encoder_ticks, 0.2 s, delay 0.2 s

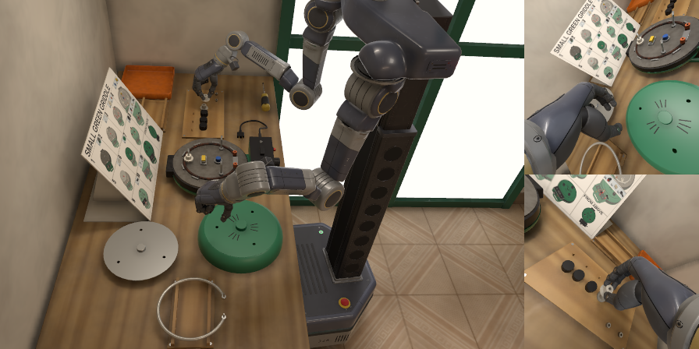R joints 40 7 -2 100 25 -79 -41, 426 -375 84, 0 0 -100, 100 6 0, 8, tips 14 35 124, 25 57 126, 7 58 125, -10 43 56, -22 42 51. L joints 26 22 1 99 36 -105 -58, 456 275 163, 0 0 -100, -71 71 0, 35, tips 15 -22 124, 24 -72 125, 6 -71 125, -10 -40 66, -21 -39 59. Torso joints 665. Base. Camera 548 1085 1092, -18 -70 -69, -98 17 8
2506,2129,2030,3184,2327,1150,1587,8,14,35,124,25,57,126,7,58,125,-10,43,56,-22,42,51,2343,2298,2065,3173,2457,858,1389,35,15,-22,124,24,-72,125,6,-71,125,-10,-40,66,-21,-39,59,665,0,0,2048

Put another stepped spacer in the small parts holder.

2537,2164,2067,3077,2309,1231,1592,0,17,50,119,22,49,123,6,52,123,-10,43,56,-22,42,50,2343,2298,2065,3173,2457,858,1389,35,15,-21,124,24,-72,125,6,-71,125,-10,-40,66,-21,-39,59,665,0,0,2048
